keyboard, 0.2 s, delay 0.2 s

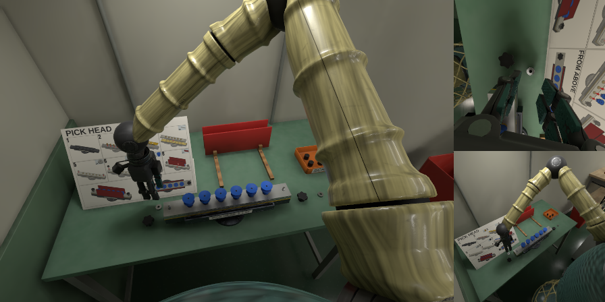R -248 608 443, 1 100 0, 6 0 100, 38. Base. Head -22 44. Camera 1577, 0 69 72, 100 0 0

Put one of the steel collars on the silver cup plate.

> f25 x2
